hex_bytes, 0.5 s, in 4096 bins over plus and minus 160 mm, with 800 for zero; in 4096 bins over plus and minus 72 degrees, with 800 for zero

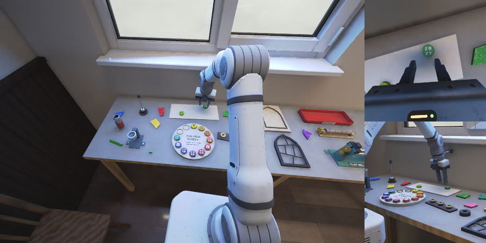R 138 623 678, 5 98 20, 97 0 -24, 41. Camera 1442, 0 76 65, 100 0 0

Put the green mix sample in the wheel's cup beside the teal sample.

8D187A9348508096B4A15
